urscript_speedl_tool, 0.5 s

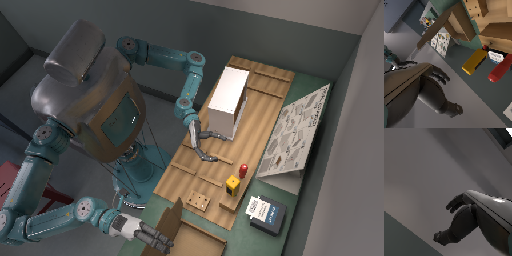R -151 711 93, 77 50 -39, 45 -87 -23, 66, tips 15 6 124, 21 87 125, 4 87 125. L 5 867 433, 90 -3 -43, 43 -11 90, 69, tips 15 -5 125, 21 -89 125, 4 -89 125. Base. Camera 1172, -9 85 52, 99 11 0

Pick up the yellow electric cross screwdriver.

speedl(in_tool([0.000, 0.000, 0.000, 0.00, 0.00, 0.00]), a=5) # right
rq_move(79) # right
set_thumb([0.000, 0.000, 0.000]) # right
set_index([0.000, 0.000, 0.000]) # right
set_middle([0.000, 0.000, 0.000]) # right
speedl(in_tool([0.167, -0.147, 0.020, 0.03, 0.05, -0.19]), a=5) # left
rq_move(70) # left
set_thumb([0.000, 0.000, 0.000]) # left
set_index([0.000, 0.000, 0.000]) # left
set_middle([0.000, 0.000, 0.000]) # left
set_base([0.000, 0.000, 0.000])
